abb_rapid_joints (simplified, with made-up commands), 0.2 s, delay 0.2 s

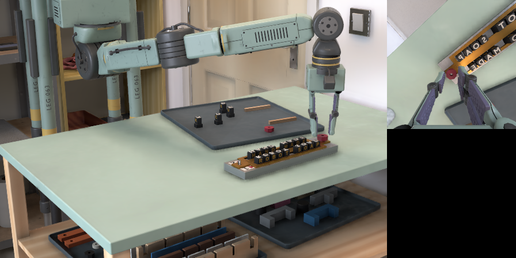R joints -12 102 -88 44 -83 100 85, 780 389 59, 0 0 -100, -46 -89 0, 28. Torso joints 529. Base. Camera 2009 -460 534, -88 37 -31, 39 92 -2
MoveAbsJ [-12.4,102.2,-88.2,44.4,-82.6,100.2,85.2], v10, fine, tool0;
g_MoveTo 28.0;
Set_torso [528.8];
Set_base [0.0,0.0,0.0];

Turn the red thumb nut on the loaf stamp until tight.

MoveAbsJ [-12.2,101.8,-87.2,44.8,-83.5,100.3,33.5], v20, fine, tool0;
Set_base [0.0,0.1,0.0];
